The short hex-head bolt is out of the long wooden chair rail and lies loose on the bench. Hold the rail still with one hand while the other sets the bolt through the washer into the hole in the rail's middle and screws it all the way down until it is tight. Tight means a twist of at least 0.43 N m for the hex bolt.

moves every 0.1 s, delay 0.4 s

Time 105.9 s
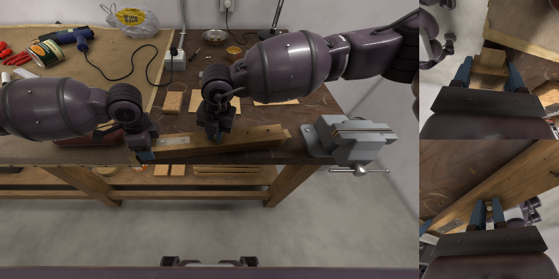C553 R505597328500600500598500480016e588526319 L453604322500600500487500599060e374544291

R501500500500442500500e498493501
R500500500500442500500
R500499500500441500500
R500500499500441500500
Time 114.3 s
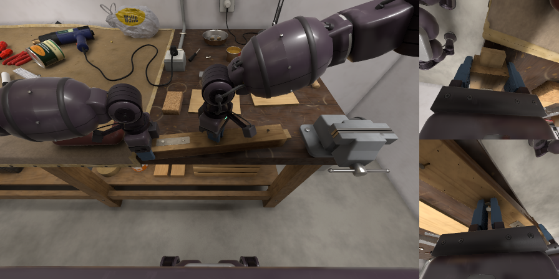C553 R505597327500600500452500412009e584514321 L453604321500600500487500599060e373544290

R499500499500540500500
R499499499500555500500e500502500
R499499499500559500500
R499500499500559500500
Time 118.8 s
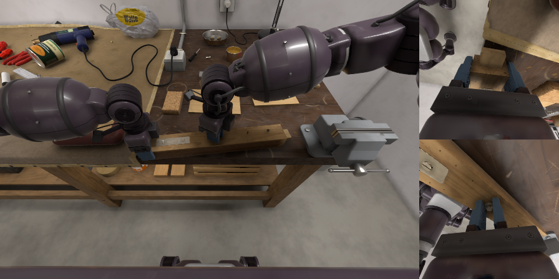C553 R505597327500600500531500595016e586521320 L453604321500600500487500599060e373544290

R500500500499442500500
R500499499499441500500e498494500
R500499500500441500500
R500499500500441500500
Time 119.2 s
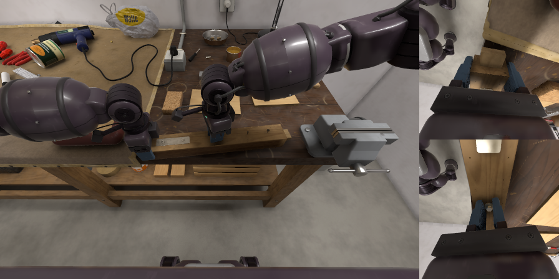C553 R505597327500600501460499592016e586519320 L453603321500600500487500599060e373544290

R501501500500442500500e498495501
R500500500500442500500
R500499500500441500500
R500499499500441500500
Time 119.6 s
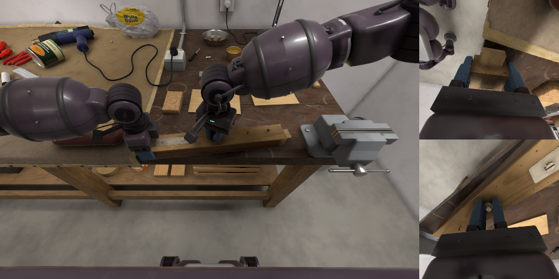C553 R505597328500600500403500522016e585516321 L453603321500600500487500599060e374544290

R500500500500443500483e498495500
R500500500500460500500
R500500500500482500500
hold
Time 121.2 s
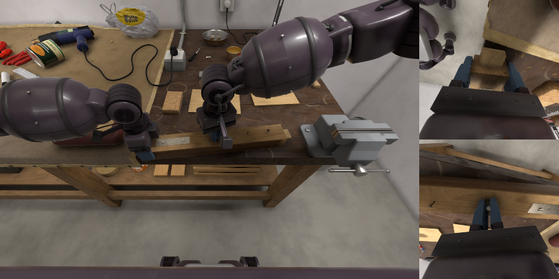C553 R505597327501600501402501482008e585515321 L453603321500600500487500599060e373544290

R499500499500560500500
R499500499500559501500
R499500499500559501500e502504500
R499500499500560500500
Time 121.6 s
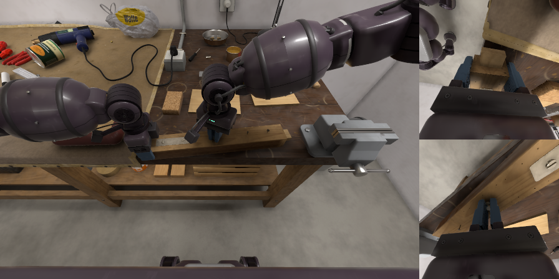C553 R505597328501600500420500560008e585517320 L453603321500600500487500599060e373544290

R499500499500560500500
R499500500501560500500
R499500500501559500500
R499500500500559500500e501504499
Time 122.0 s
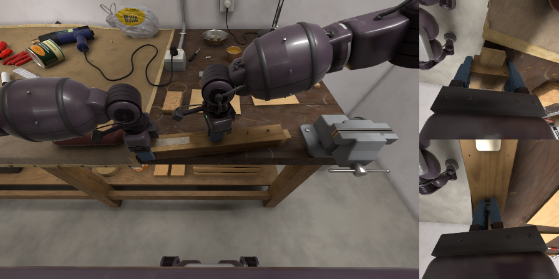C553 R505597327500600500490500600008e586519320 L453603321500600500487500599060e373544290

R499500500500560500500
R499500500501560500500
R499500500501559500500
R500500500500559500500
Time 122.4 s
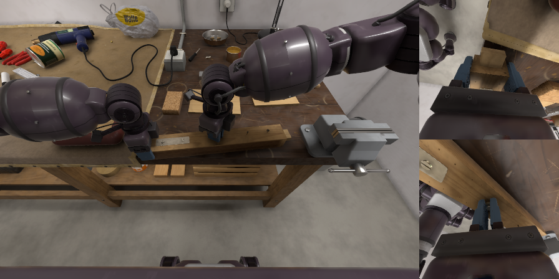C553 R505597327500600500559500581008e587521320 L453603321500600500487500599060e373544290

R500499500500559500500e502506499
R500499500500559500500
R500500500500559500500
R500500500500559500510
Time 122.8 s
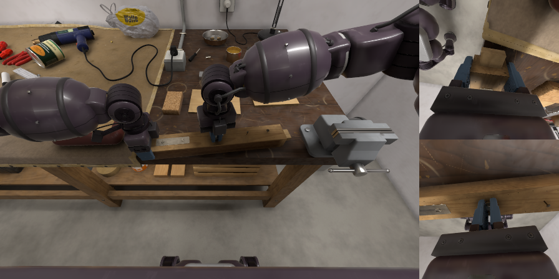C553 R505597327500600500599500511008e588524320 L453604321500600500487500599060e373544290

R500500500500544499508e500503500
R500499500500522500500
hold
hold
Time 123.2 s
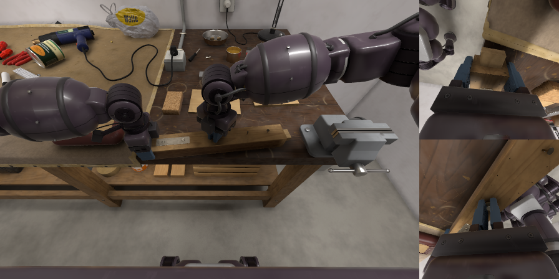C553 R505597327500600500574500433008e589527319 L453603321500600500487500599060e373544290

hold
hold
hold
R500500500500477500500
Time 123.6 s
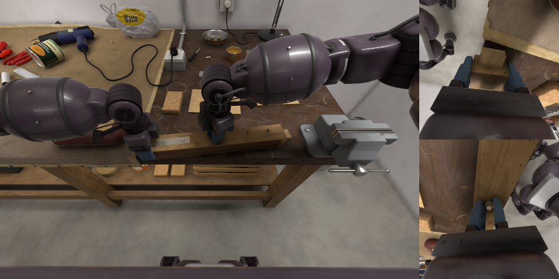C553 R505597327500600500551500414017e589528319 L453603321500600500487500599060e373544290

R500500500500454500500
R500500500500442500500
R500500499500441500500e497490502
R500500499500441500500
R500500500500442500500
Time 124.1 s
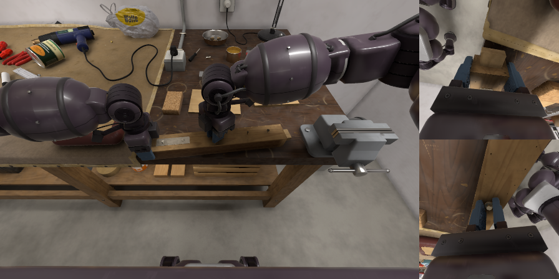C553 R505597327500600500568500427016e589528319 L453603321500600500487500599060e373544290

R501500500500442500500
R500500500500441500500e498491501
R500500500500441500500
R500500500500441500500
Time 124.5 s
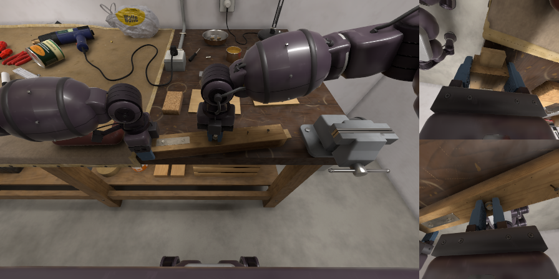C553 R505597327500600500600500501016e588525320 L453603321500600500487500599060e373544290

R500500500500442500500
R500499500500442500500e498492501
R500500500500441500500
R500500500500441500500
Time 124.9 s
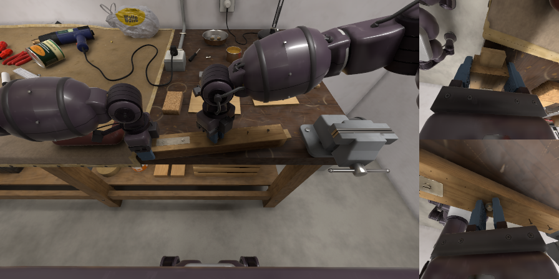C553 R505597327501600500559500581016e587522320 L453604321500600500487500599060e373544290

R500500500499441500500e498494501
R500499500499441500500
R500500500500441500500
R500500499500442501500e499495500
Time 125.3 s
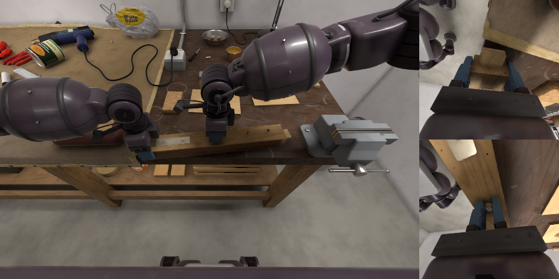C553 R505597327501600500490500600016e586520320 L453603321500600500487500599060e374544290

R500500499500442500500
R500500500500441500500
R500501500500441500500
R501500500500442500500e498494500
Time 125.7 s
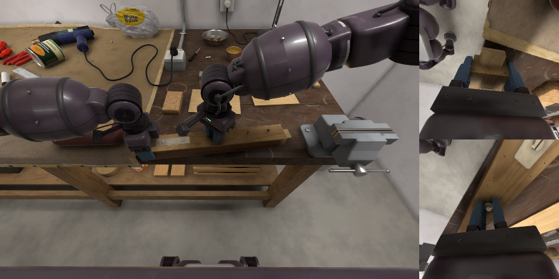C553 R505597327500600500420500560016e585518320 L453603321500600500487500599060e373544290

R500499500500442500500
R500499500500441500500
R500501500500442500483
R500501500500460500500e498496501
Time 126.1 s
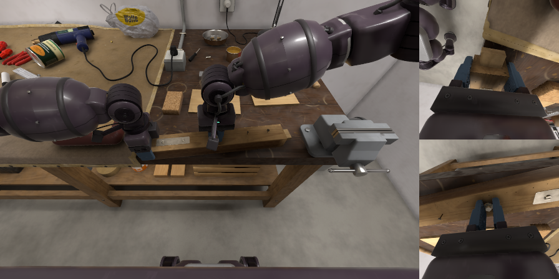C553 R505597327500600500402500481016e585516321 L453603321500600500487500599060e373544290

R500500500500482500500
hold
hold
hold
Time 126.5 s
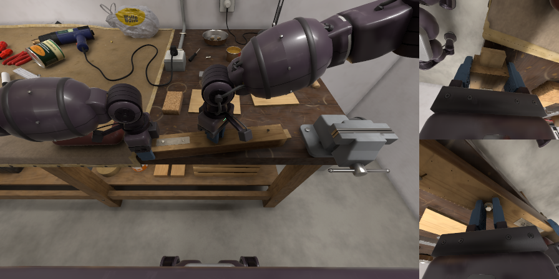C553 R505597327500600500445500416016e584515321 L453604321500600500487500599060e373544290

R500500499500502500500
R500500499500519500500
R500500499500541500500
R500500499500555500500
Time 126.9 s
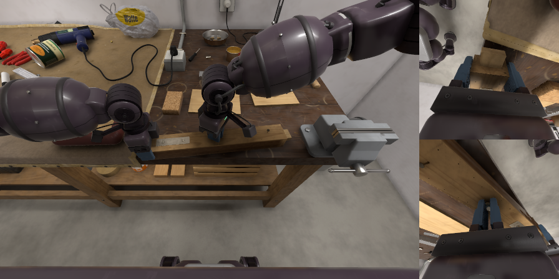C553 R505597327500600500452500412008e584513321 L453603321500600500487500599060e373544290

R500500499500558500500
R500500499500559500500e501502500
R499500499500560500500
R499499499500560500500
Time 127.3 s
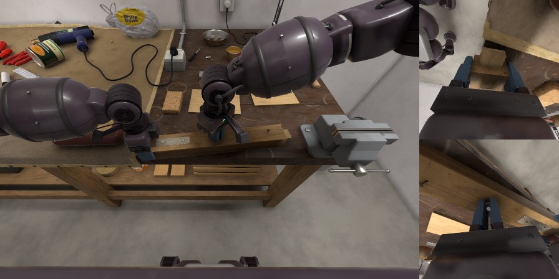C553 R505597327500600501417500444008e584515321 L453603321500600500487500599060e373544290

R499500499500559500500
R499499499500559500500e501503499
R499499499500560500500
R499499499500560500500
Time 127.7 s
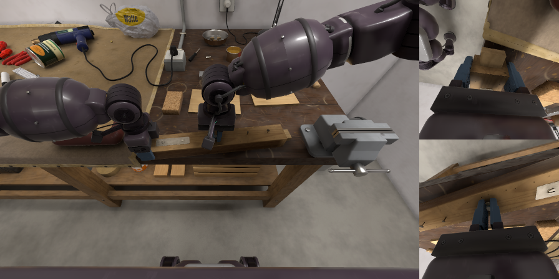C553 R505597327500600501401500513008e585516321 L453603321500600500487500599060e373544290

R499500499500560500500
R499500500500559500500e501504500
R499499500500559500500
R499499500500560500500
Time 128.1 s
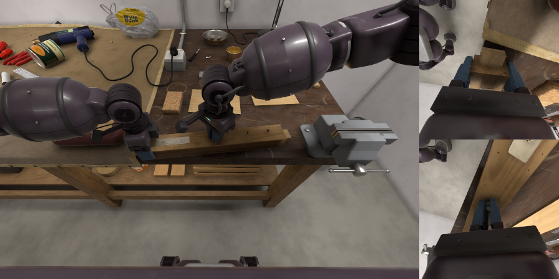C553 R505597328500600501442500582008e586518320 L453603321500600500487500599060e373544290

R499500500500560500500
R499500500500560500500e501504500
R499500500500560500500
R499499500500560500500
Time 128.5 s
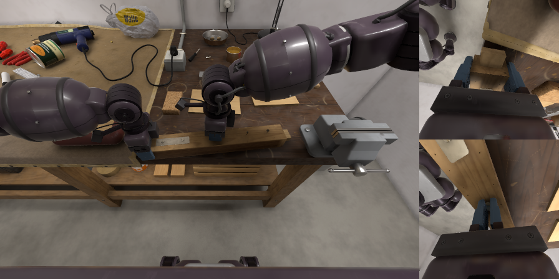C553 R505597327500600500521500598008e586520320 L453604321500600500487500599060e373544290

R500499500500559500500
R500499500500559500500
R500500500500559500500e500505499
R500500501500559500500
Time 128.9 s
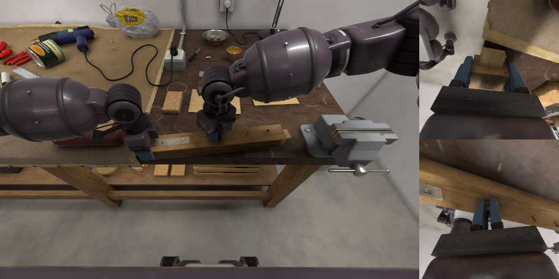C553 R505597327500600500587500550008e587522320 L453604321500600500487500599060e373544290

R500500500500559499500
R500500500500559499510
R500500500500545500508
R500499500500522500500
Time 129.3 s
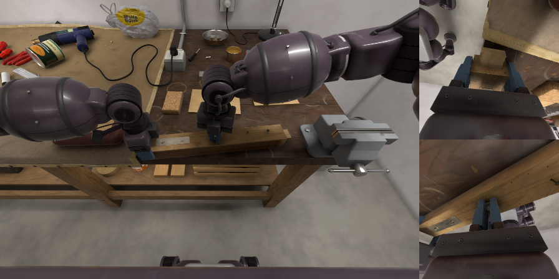C553 R505597327500600500595500470008e588526319 L453603321500600500487500599060e373544290

R500499500500506500500
hold
hold
hold
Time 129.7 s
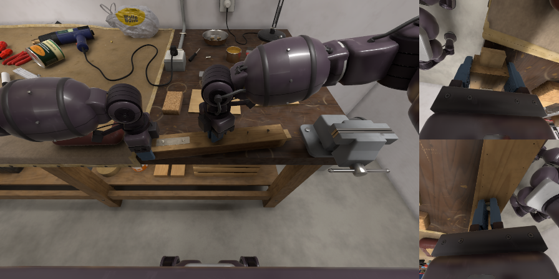C553 R505597327500600500553500415008e589529319 L453604321500600500487500599060e373544290

hold
R500500500500477500500e498494502
R500500500500454500500
R500500500500442500500
R501500499500441500500e498491501
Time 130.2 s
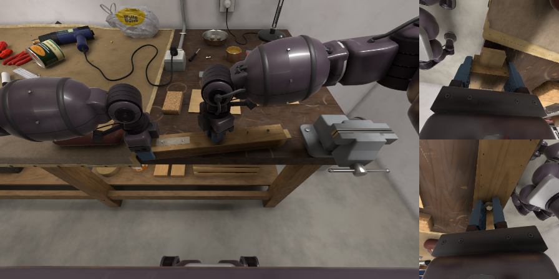C553 R505597327500600500552500414016e589529319 L453604321500600500487500599060e373544290

R500499500500441500500
R500500500500442500500
R500500500500442500500
R500499500500441500500e498492501
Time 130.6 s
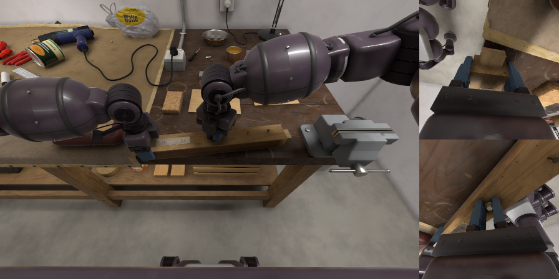C553 R505597327500600500592500460016e588527319 L453603321500600500487500599060e373544290

R500499500500441500500
R500500499500441500500
R500500500500441500500e498493501
R500500500500441500500
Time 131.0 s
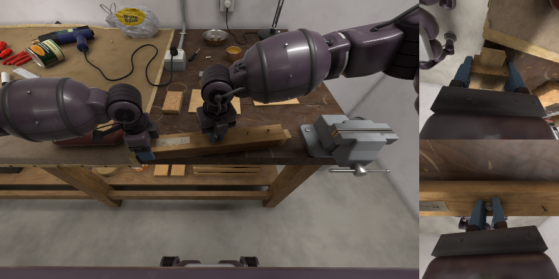C553 R505597327500600500591500541016e588524320 L453603321501600500487500599060e373544290

R500499500500442500500
R500500499499442500500e498494501
R500499500500441500500
R500500500500441500500
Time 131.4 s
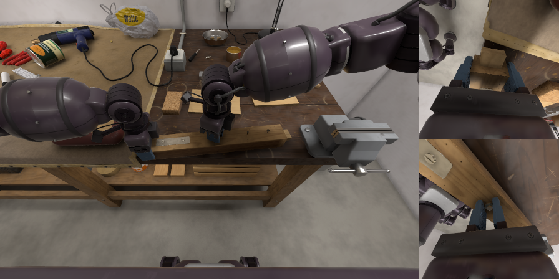C553 R505597327500600501521499598016e586520320 L453603321500600500487500599060e373544290

R501500500500442500500e498494500
R500500500500442500500
R499499500500441500500
R500500499499441500500
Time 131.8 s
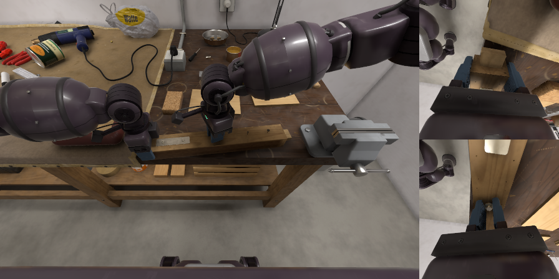C553 R505597327500600501451500587016e586518320 L453603321500600500487500599060e373544290

R500500500500441500500e498494501
R501500500500441500500
R500499500500441500500
R500499500500442500500
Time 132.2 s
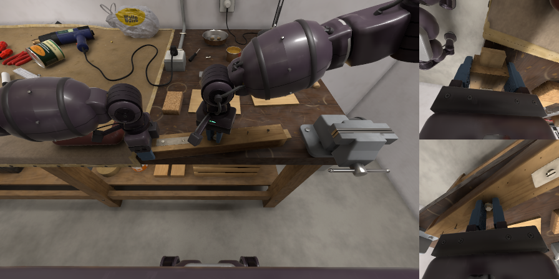C553 R505597327500600500403500523016e585517321 L453604321500600500487500599060e373544290

R500500500500443500483e497494500
R500500500500460500500
R500500500500482500500
hold
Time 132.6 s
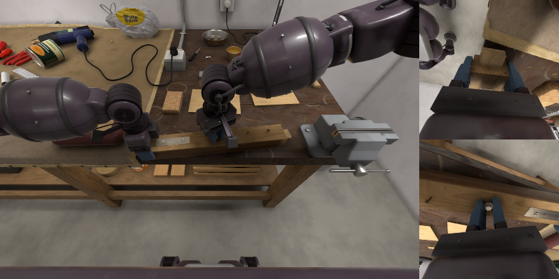C553 R505597327500600500424500435016e584515321 L453603321500600500487500599060e373544290

R500500499500502500500
R500500499500519500500
R500500499500541500500
R500500499500555500500
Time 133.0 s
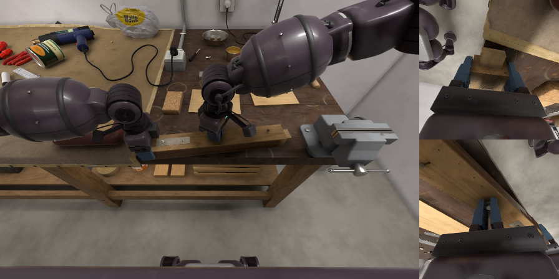C553 R505597328500600500452500412009e584513321 L453604321500600500487500599060e373544290

R500500499500559500500
R500500499500559500500e501503500
R499500499500559500500
R499500499500560500500
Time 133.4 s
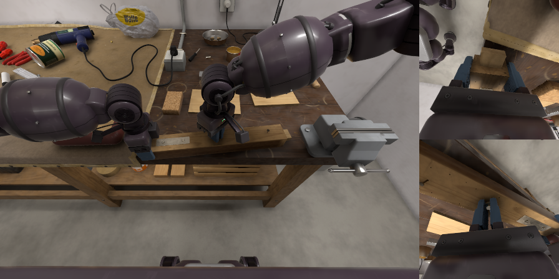C553 R505597328500600501424501435008e584514321 L453603321500600500487500599060e373544290

R499500499500560501500
R499500499500559501500e502503499
R499500499500559500500
R499500499500560500500
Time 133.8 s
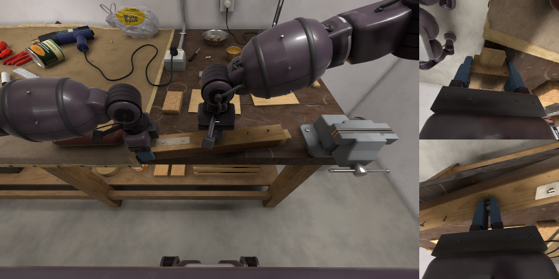C553 R505597328501600500401501512008e585516321 L453603321500600500487500599060e373544290

R499500499500560501500
R499500499500560501500
R499499499500559500500e501504500
R499499500501559500500
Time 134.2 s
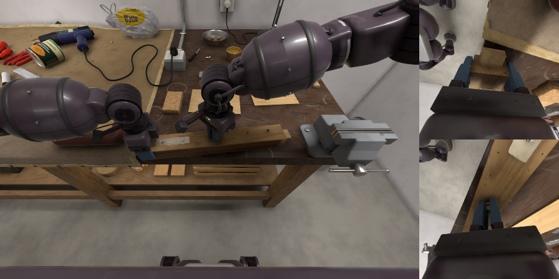C553 R505597328501600500442500582008e585517321 L453604321500600500487500599060e373544290

R499499500501559500500
R499499500500560500500
R499499500500560500500e501505500
R499499500501560500500
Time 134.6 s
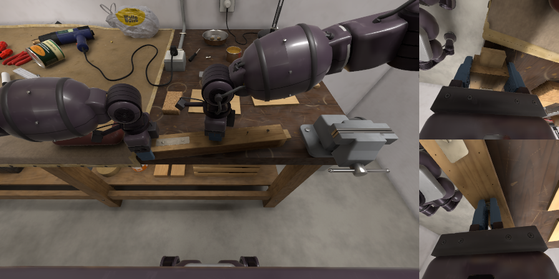C553 R505597327500600500521500598008e586520320 L453603321500600500487500599060e373544290

R499499500501559500500
R500499500500559500500
R500499500500560500500e501505499
R500500501500560500500
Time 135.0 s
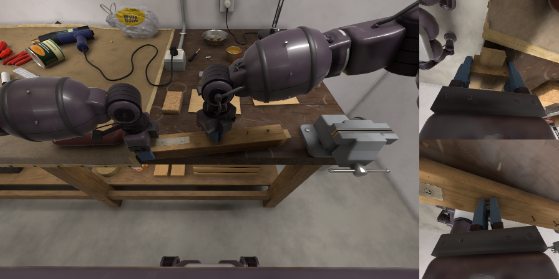C553 R505597327500600500591500541008e587523320 L453603321500600500487500599060e373544290

R500500500500559500500
R500500500500558500510
R500499500500544499508
R500499500500522499500
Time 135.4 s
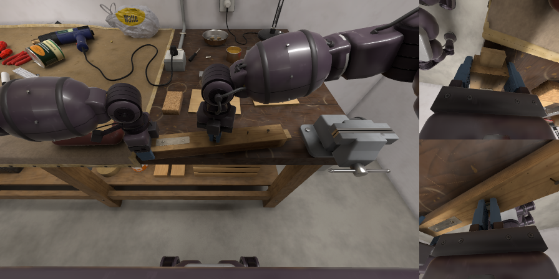C553 R505597327500600500595500469008e588525319 L453603321500600500487500599060e373544290

hold
hold
hold
hold
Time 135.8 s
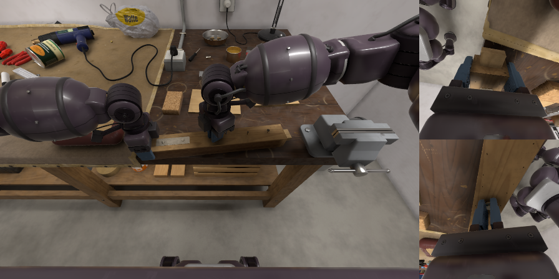C553 R505597327500600500553500415014e589528319 L453603321500600500487500599060e373544290

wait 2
R500500500500477500500e499494501
R500500500500454501500
R500499500500442501500
R500500499500441500500e498491501
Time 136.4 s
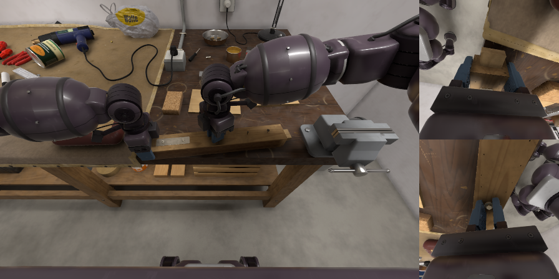C553 R505597327501600500552500414016e589528319 L453603321500600500487500599060e373544290

R500500500500441500500
R500500500500441500500
R501500500500441500500e498492501
R500499500500440500500
